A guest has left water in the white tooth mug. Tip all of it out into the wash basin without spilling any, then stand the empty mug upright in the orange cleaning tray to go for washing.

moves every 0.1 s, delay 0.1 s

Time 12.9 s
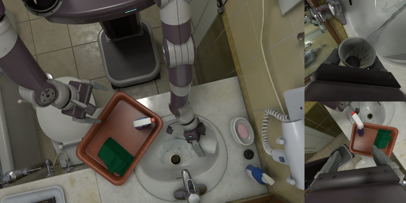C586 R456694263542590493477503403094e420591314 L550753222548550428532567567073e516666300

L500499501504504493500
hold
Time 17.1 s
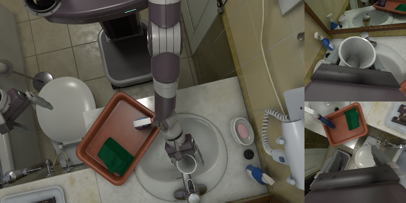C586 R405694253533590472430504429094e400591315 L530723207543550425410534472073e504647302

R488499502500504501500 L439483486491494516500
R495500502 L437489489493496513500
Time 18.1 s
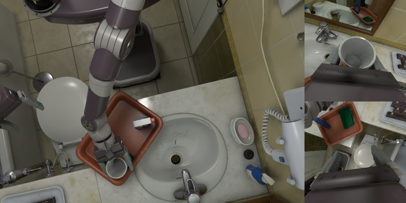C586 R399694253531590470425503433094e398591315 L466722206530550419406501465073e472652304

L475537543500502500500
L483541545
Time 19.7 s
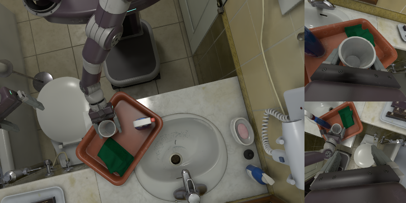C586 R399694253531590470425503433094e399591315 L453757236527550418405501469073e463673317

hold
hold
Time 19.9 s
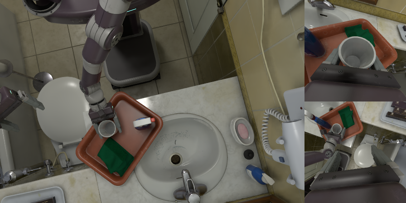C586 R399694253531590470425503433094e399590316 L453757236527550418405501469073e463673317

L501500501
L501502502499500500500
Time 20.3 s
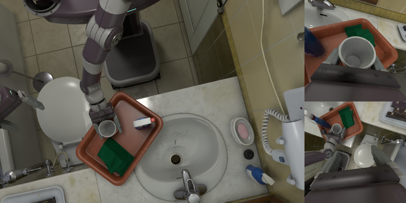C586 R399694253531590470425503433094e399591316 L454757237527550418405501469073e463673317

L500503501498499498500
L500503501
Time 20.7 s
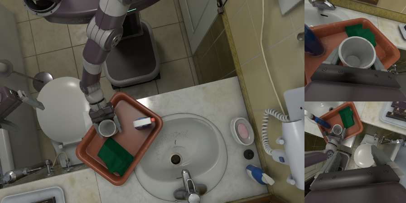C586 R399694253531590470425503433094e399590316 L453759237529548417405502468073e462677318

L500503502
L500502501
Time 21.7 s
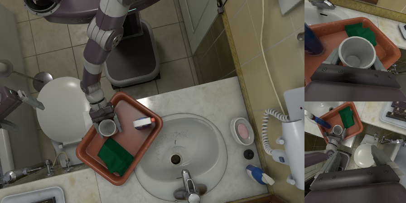C586 R399694253531590470425503433094e399591316 L453760237528547416405502469073e462678318

hold
hold
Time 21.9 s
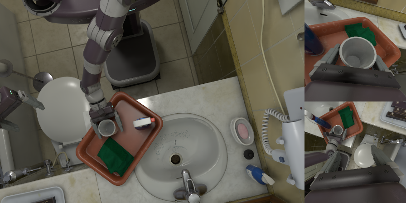C586 R399694253531590470425503433094e399591315 L453760237529547417405502469094e462678318

L501498501
L500494504
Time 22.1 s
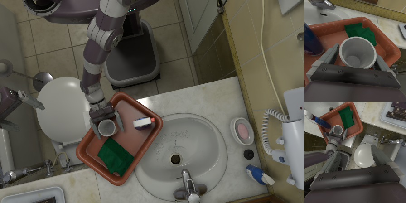C586 R399694253531590470425503433094e399591315 L453760237529547417405502469094e462678318

L498488509
L494477516504500501500
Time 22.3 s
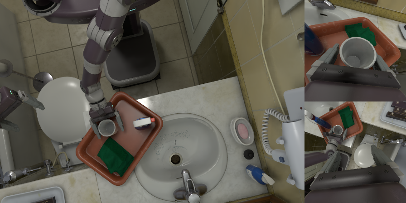C586 R399694253531590470425503433094e399591316 L453760237528547417405502469094e462677318

L492467523508500502500
L491457526512499504500
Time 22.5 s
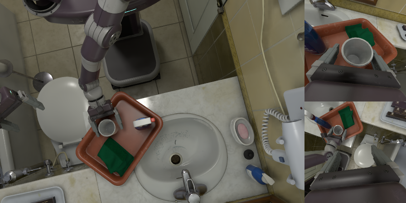C586 R399694253531590470425503433094e399591315 L452756240528549417405502469094e461671319

L492453527515499505500
L493452524516499505500
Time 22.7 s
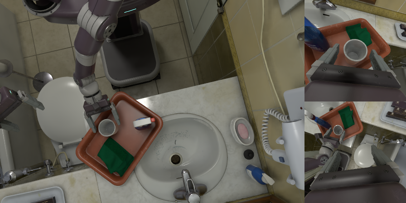C586 R399694253531590470425503433094e399591315 L450748246527556421405502469094e460658321

L494456520514499504500
L496466514510499503500
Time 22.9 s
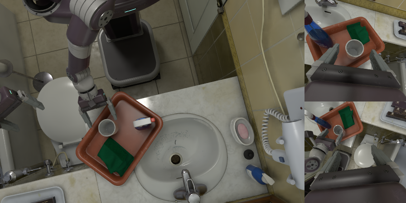C586 R399694253531590470425503433094e399591315 L448737251524565428405502469094e461644322

L498477508
L500488504
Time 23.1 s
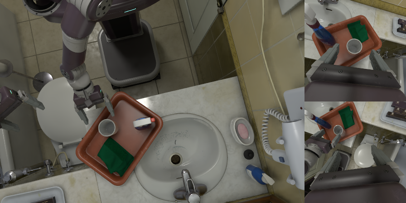C586 R399694253531590470425503433094e399591315 L447730254523571433405502469094e462634324

L500495502
hold
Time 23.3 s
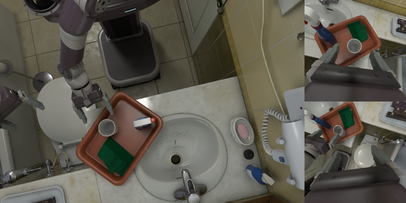C586 R399694253531590470425503433094e399591315 L447727254523572434405502469094e462632324

hold
hold
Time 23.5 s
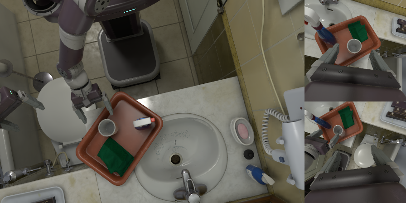C586 R399694253531590470425503433094e399591315 L447727255523572434405502469094e462631324

hold
hold
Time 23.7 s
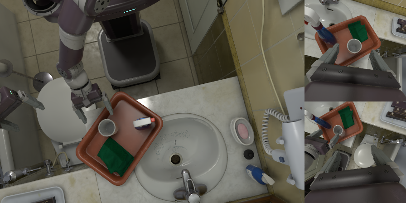C586 R399694253531590470425503433094e399591315 L447727255523572434405502469094e462631324

hold
hold
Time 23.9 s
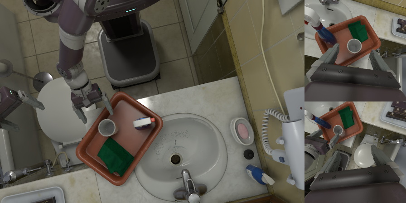C586 R399694253531590470425503433094e399591315 L447727255523572434405502469094e462631324

hold
hold
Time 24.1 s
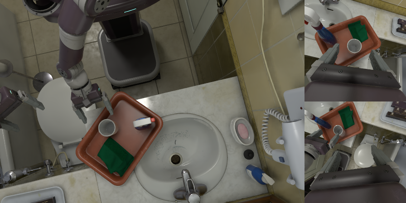C586 R399694253531590470425503433094e399591315 L447727255523572434405502469094e462631324

hold
hold
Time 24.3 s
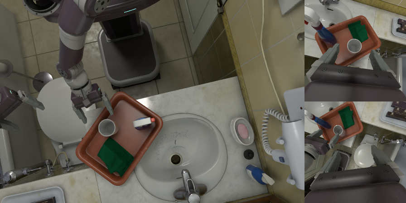C586 R399694253531590470425503433094e399591315 L447727255523572434405502469094e462631324

hold
hold
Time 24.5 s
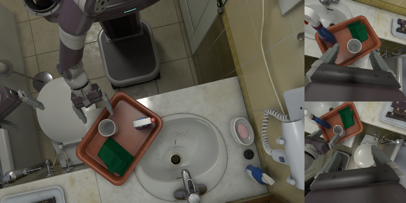C586 R399694253531590470425503433094e399591315 L447727255523572434405502469094e462631324

hold
hold
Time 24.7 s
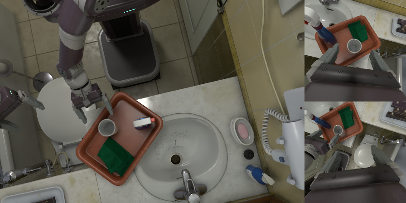C586 R399694253531590470425503433094e399591315 L447727255523572434405502469094e462631324

done
